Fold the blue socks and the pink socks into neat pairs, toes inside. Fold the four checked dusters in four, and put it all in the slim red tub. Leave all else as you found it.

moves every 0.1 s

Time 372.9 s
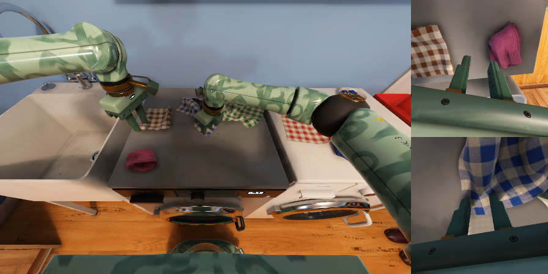C552 R500611348487598512566500575030e570551306 L446581327500600500467500406028e386523287 E500552

hold
hold
R500501499500500500490
R500502499500500500490
hold
hold
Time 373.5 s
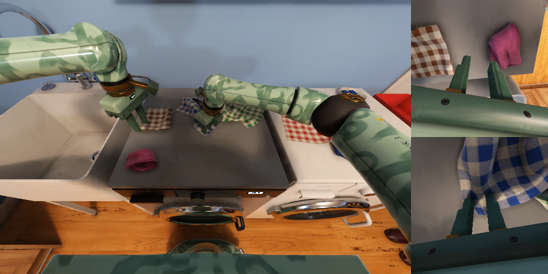C551 R500611348487598512566500575020e570551306 L446581327500600500467500406028e386523287 E500552

R500502500499500500493
hold
hold
hold
R501502499500500500494
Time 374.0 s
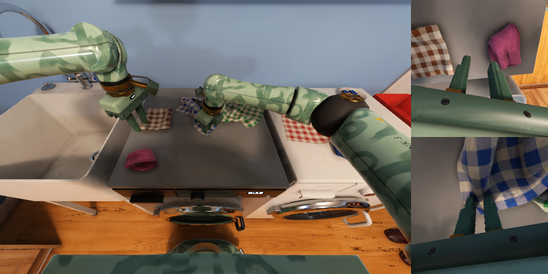C551 R500611348487598512566500575013e570551306 L446581327500600500467500406028e386523287 E500552

hold
R500502499500500500503
hold
R500502499500500500495
hold
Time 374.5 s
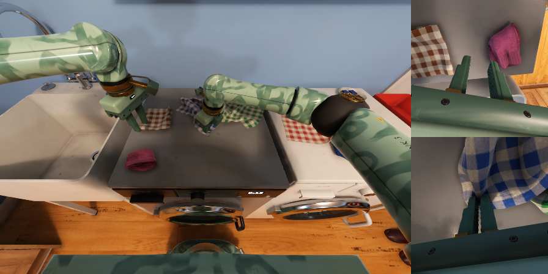C551 R500611348487598512566500575002e570551306 L446581327500600500467500406028e386523287 E500552

R501503500
R501503500
hold
hold
R501497494
R502491488
